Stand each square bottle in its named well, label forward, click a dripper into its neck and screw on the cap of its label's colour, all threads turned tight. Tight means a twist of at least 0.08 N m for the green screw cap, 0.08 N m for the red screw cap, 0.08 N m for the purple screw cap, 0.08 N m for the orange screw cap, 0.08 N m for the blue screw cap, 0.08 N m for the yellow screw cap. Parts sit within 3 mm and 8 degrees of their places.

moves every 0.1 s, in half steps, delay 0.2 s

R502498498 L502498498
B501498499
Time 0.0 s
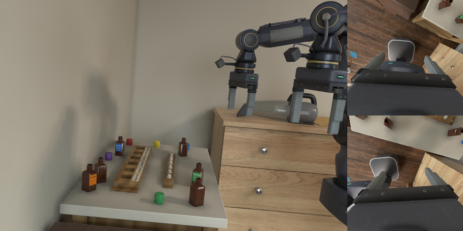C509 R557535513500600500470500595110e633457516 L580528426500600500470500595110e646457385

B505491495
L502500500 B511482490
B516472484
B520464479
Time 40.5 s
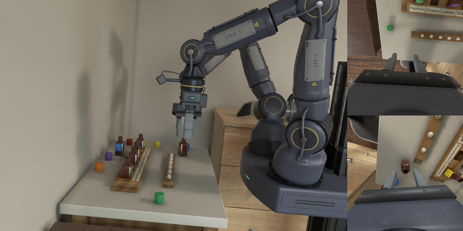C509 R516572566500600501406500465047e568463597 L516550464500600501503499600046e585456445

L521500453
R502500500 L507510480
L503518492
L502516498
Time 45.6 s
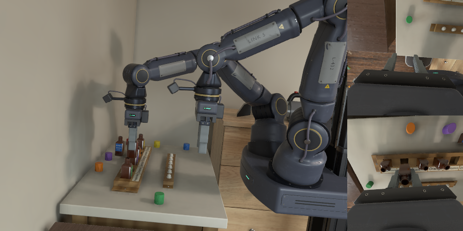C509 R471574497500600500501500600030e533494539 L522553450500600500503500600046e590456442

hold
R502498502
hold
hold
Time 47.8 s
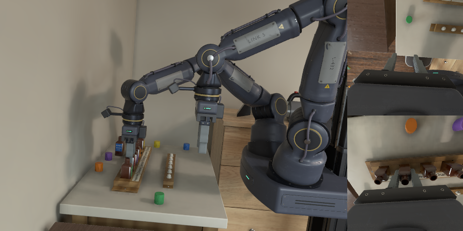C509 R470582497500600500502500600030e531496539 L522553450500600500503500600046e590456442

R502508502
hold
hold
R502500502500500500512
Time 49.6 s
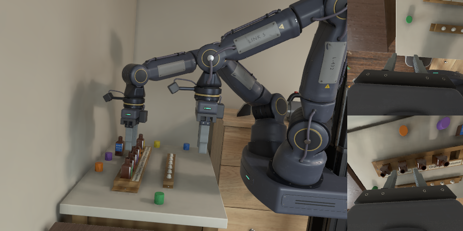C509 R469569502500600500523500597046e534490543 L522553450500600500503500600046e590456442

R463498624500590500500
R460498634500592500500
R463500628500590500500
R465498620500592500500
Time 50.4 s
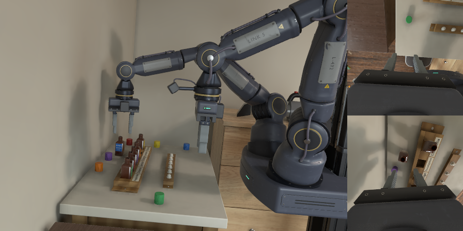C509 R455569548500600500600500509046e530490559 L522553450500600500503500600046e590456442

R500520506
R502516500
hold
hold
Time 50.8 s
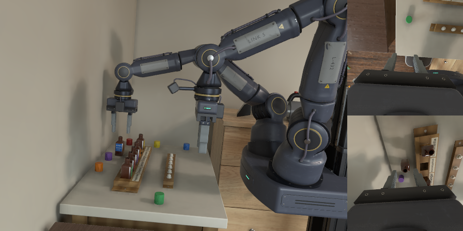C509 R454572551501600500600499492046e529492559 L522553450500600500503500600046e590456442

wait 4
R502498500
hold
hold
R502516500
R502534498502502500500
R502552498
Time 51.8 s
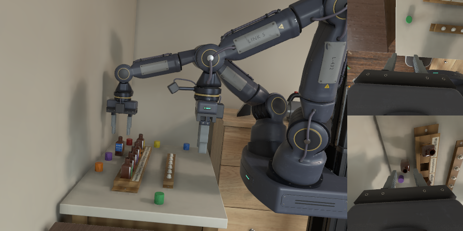C509 R454572551500600500600500492046e528492559 L522553450500600500503500600046e590456442

R502558500
R502548502
R502532502
R502514500
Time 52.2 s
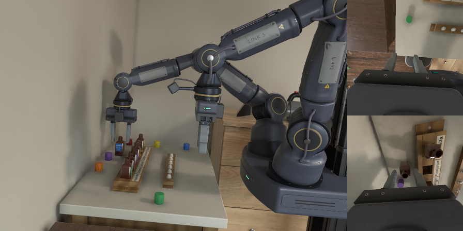C509 R453583551500600501600500491046e526496558 L522553450500600500503500600046e590456442

hold
hold
R502498502500500502474
hold
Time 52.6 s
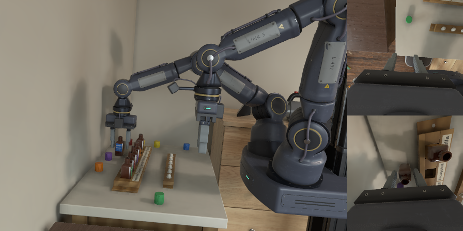C509 R454586550500600501600500492046e526497558 L522553450500600500503500600046e590456442

hold
hold
hold
hold
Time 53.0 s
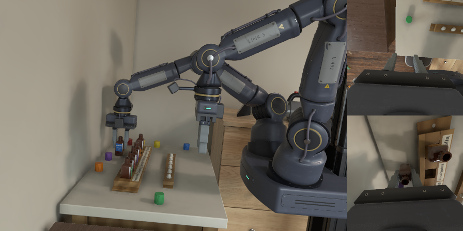C509 R454586551500600501600500492031e526496558 L522553450500600500503500600046e590456442

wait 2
R502484500
R502466500498496500500
R506448500498478500500
R512444499500456498500
R525460494500426500500
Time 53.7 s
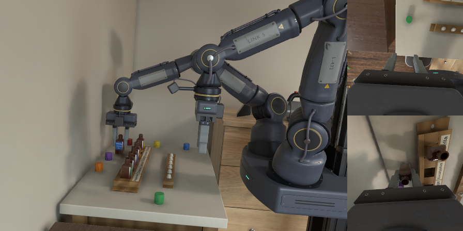C509 R453581551500600500600500494030e527494559 L522553450500600500503500600046e590456442

R539484489500402500500
R553496486500392500500
R559498484500388500500
R557498484500386500500
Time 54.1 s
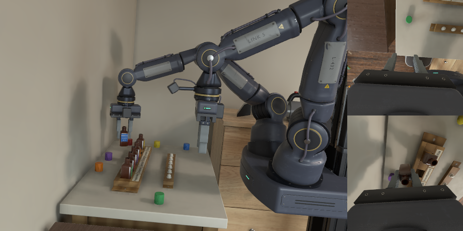C509 R459575549500600500588500548030e532486563 L522553450500600500503500600046e590456442

R551498488500388498500
R537498491500406498500
R522500496500428498500
R510510499500460500500
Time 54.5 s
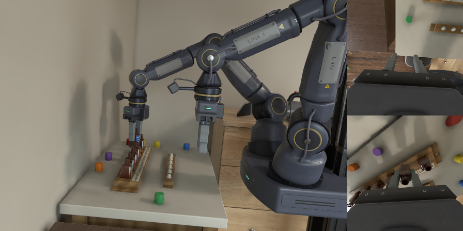C509 R470575546500600500528500596030e537480568 L522553450500600500503500600046e590456442

R504518500500484500500
R504516500
hold
hold
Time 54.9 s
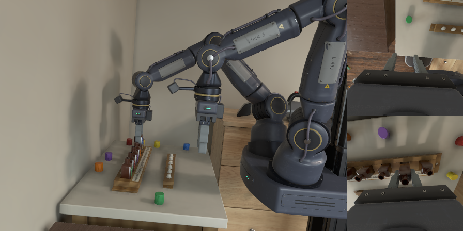C509 R472578545500600500502500600030e536481569 L522553450500600500503500600046e590456442

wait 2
R500500500
R502504500
R502508500
R502510502e493508508
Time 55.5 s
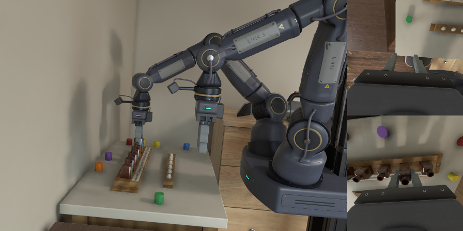C509 R472578545500600500502500600030e536481569 L522553450500600500503500600046e590456442

R502510502
R502510502
R502510500
R502512500
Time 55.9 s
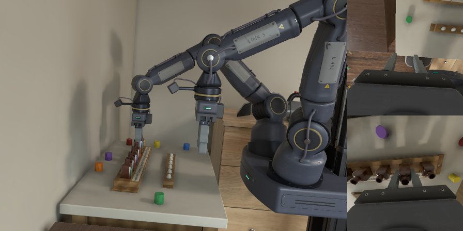C509 R472580545500600500502500600030e535482570 L522553450500600500503500600046e590456442

R502512500
R502510500
R502510500
hold
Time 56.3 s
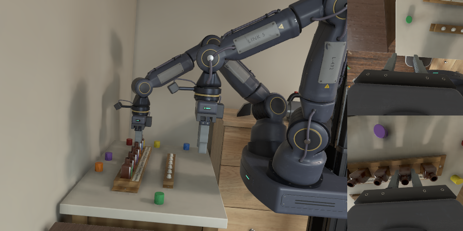C509 R472583545500600500502500600030e534484570 L522553450500600500503500600046e590456442

R502502502
hold
hold
R502500502500500500512
R502498502500500500516
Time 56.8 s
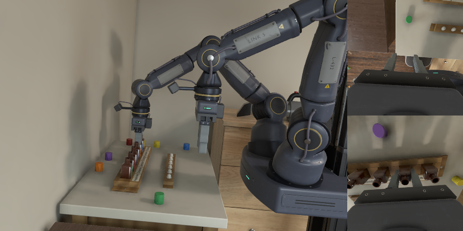C509 R472584545500600500502500600030e534484570 L522553450500600500503500600046e590456442

hold
hold
R502498500
R502496500
R502484500
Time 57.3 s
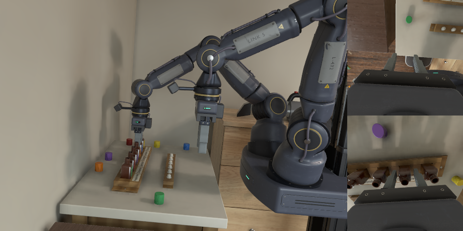C509 R472584545500600500502500600046e534484570 L522553450500600500503500600046e590456442

R502464500
R502438500
R506426500500500500480
R522444502
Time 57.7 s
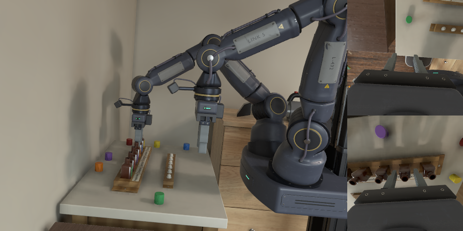C509 R472577545500600500502500600046e536481570 L522553450500600500503500600046e590456442

R544470505
R577492512
R605498514
R619502515
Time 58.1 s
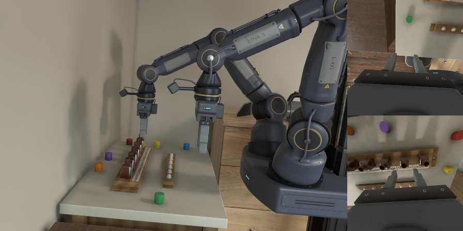C509 R480570546500600500502500600031e544473573 L522553450500600500503500600046e590456442

R615512514
R584542510
R552570508
R522566504
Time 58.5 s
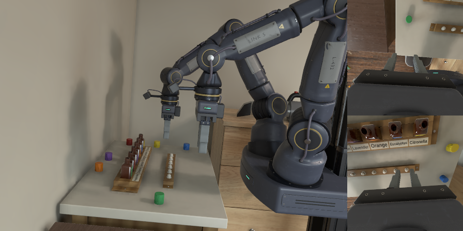C509 R502574549500600500502500600026e555465577 L522553450500600500503500600046e590456442

R510546503
R504520500
hold
hold
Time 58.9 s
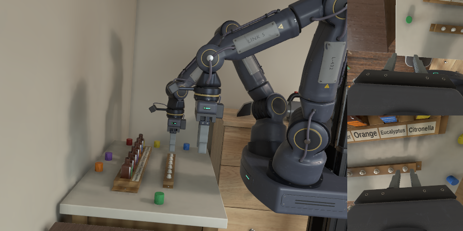C509 R504584549500600500502500600026e551468575 L522553450500600500503500600046e590456442

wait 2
R500508500
R500518500
R502522502
R502516502
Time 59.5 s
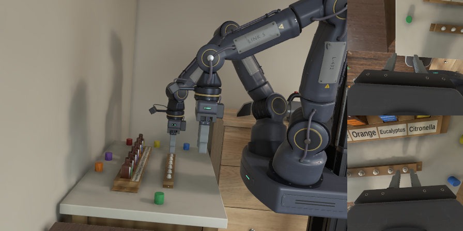C509 R504586549500600500502500600026e549469575 L522553450500600500503500600046e590456442

R502510500
hold
hold
R502498500500500502474
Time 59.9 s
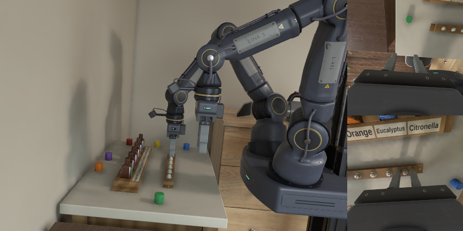C509 R504589549500600500502500600026e548470574 L522553450500600500503500600046e590456442

hold
R502498502500500500500
hold
hold
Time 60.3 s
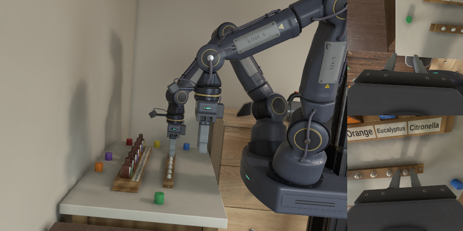C509 R504588549500600500502500600026e548470574 L522553450500600500503500600046e590456442

hold
hold
hold
hold
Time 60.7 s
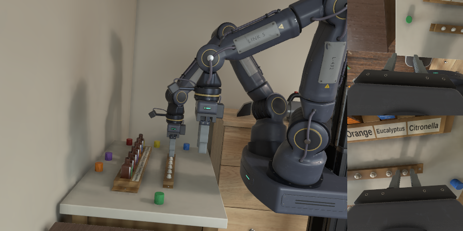C509 R504588549500600500502500600017e548470574 L522553450500600500503500600046e590456442

hold
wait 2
R502484500
R502466500
R496432502
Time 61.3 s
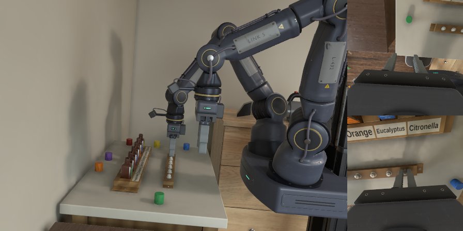C509 R504588549500600500502500600011e549469575 L522553450500600500503500600046e590456442

R488408505
R465398514
R440414524
R413450534
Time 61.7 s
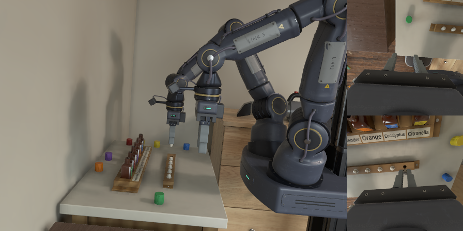C509 R501571550500600500502500600011e557464578 L522553450500600500503500600046e590456442

R397480541
R399498541
R409500536
R440500526
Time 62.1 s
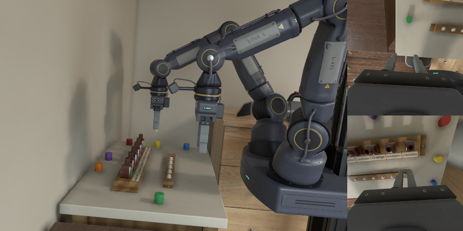C509 R481564558501600500502500600011e548470579 L521553450500600500503500600046e590456442

R465502516
R485510507
R496518502
R502516500
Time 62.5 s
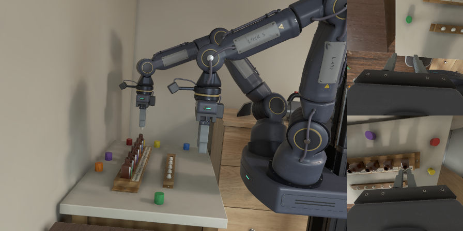C509 R472565561500600500502500600011e542475579 L522553450500600500503500600046e590456442

hold
hold
hold
hold
R502502500
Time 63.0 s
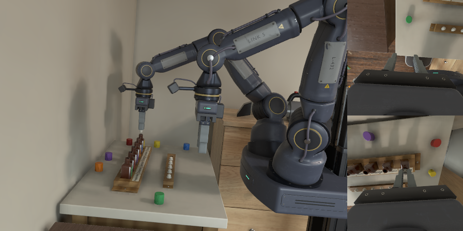C509 R472568561500600500502500600011e541476579 L522553450500600500503500600046e590456442

R502510500
R502516500
R502516502
R502514502
R502514500
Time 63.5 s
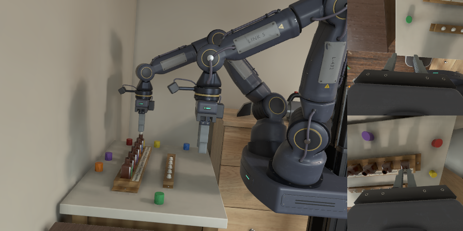C509 R472570561500600500502500600011e540477578 L522553450500600500503500600046e590456442

R502514500
R502516500
R502518500
hold
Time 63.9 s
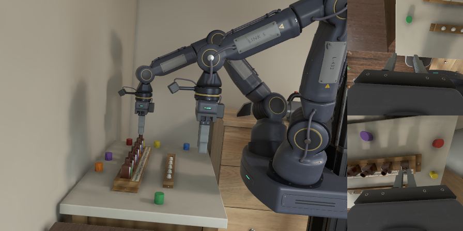C509 R472572561500600500502500600011e540477578 L522553450500600500503500600046e590456442

R502516502
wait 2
R502498502500500500511
R502498502500500500515
hold
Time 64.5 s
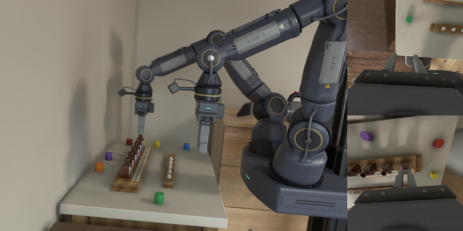C509 R472572561500600500502500600011e540478578 L522553450500600500503500600046e590456442

hold
hold
R502494500
R502482500
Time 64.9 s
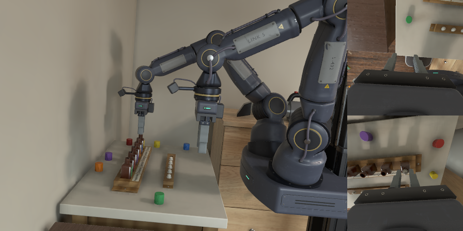C509 R472572561500600500502500600026e540477578 L522553450500600500503500600046e590456442

R504468500
R508462495
R519468487
R542480469
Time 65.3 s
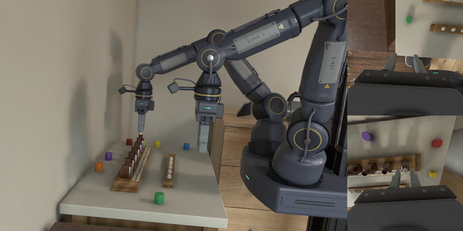C509 R472568561500600500502500600026e542475579 L522553450500600500503500600046e590456442

R570492451
R591498434
R604502425
R601518427
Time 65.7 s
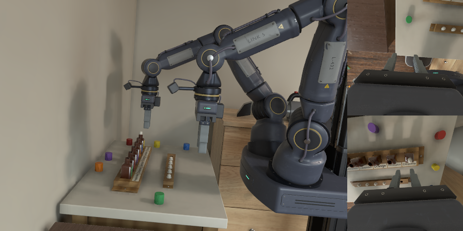C509 R482564554500600500502500600026e550469577 L522553450500600500503500600046e590456442

R587540438
R559570458
R536588476
R517576491
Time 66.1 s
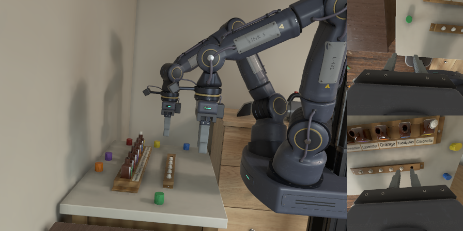C509 R501570540499600500502500600026e554465572 L522553450500600500503500600046e590456442

R506548496
R502520502
R502506502
hold
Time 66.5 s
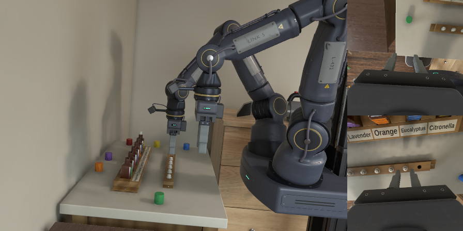C509 R504584538500600500502500600026e549469568 L522553450500600500503500600046e590456442

hold
hold
R500508502
R502516502
R502522502
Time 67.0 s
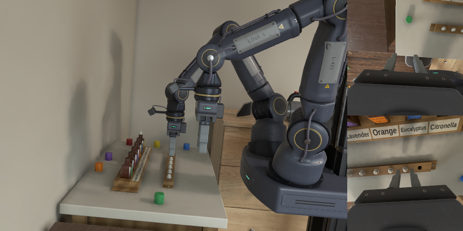C509 R504584538500600500502500600026e549469568 L522553450500600500503500600046e590456442

R502518502
R502510500
hold
R502500500
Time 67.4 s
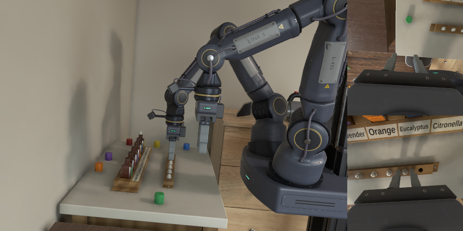C509 R504588538500600500503500600026e547471567 L522553450500600500503500600046e590456442

R502500502500500500474
hold
hold
R502498500
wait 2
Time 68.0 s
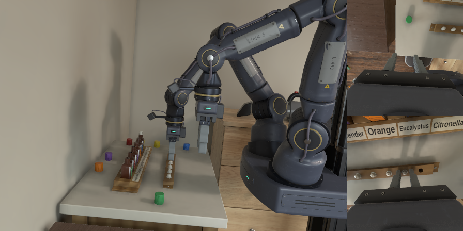C509 R504588538500600500503500600012e547471567 L522553450500600500503500600046e590456442

hold
hold
R502484500
R500466500
R496432502
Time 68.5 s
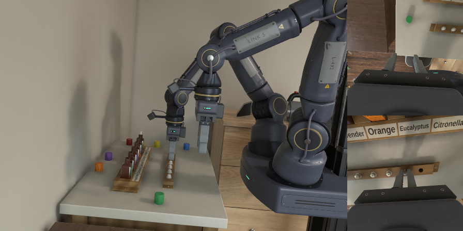C509 R504588538500600500503500600011e547470567 L522553450500600500503500600046e590456442

R488406505
R465400510
R441416516
R414450522
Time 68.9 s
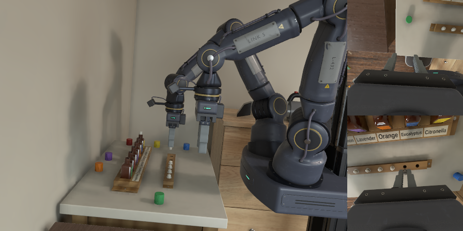C509 R501571539500600500502500600011e554465572 L522553450500600500503500600046e590456442

R398480525
R396496525
R408500524
R437500518
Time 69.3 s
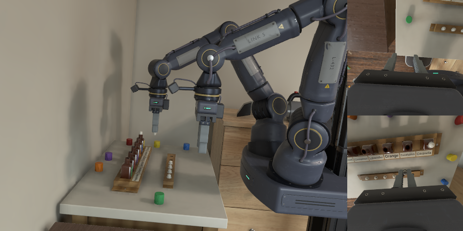C509 R481564543501600500503500600011e546471571 L521553450500600500503500600046e590456442

R465502510
R486510505
R496518502
R502516502
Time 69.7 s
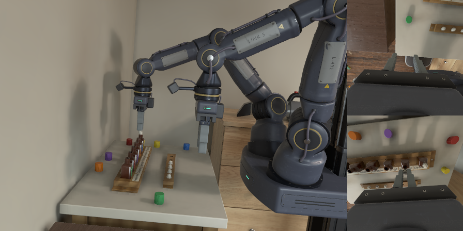C509 R472565545500600500502500600011e540477570 L522553450500600500503500600046e590456442

hold
hold
R502498500
hold
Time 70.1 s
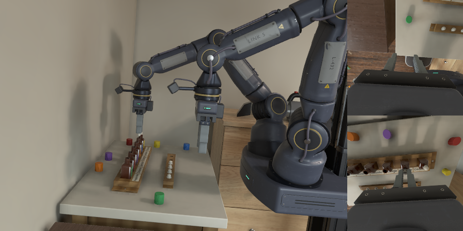C509 R472567545500600500503500600011e539477570 L522553450500600500503500600046e590456442

hold
R502502500
R502510500
R502516500
R502516502
R502514502
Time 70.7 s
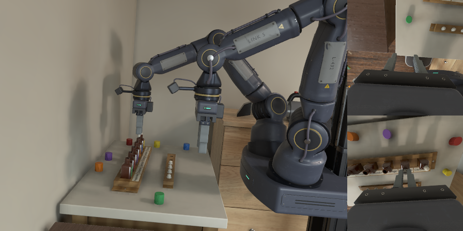C509 R472569545500600500503500600011e539478570 L522553450500600500503500600046e590456442

R502512500
R502514500
R502516500
hold
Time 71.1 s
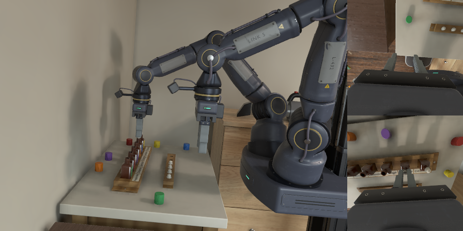C509 R472571545500600500503500600011e538479570 L522553450500600500503500600046e590456442

R502516500
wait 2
R502498502500500500511
R502498502500500500515
hold
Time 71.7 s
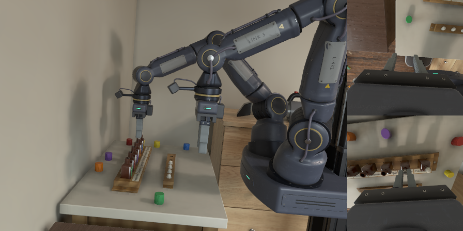C509 R472572545500600500503500600011e538479570 L522553450500600500503500600046e590456442

hold
hold
R502494500
R502482500
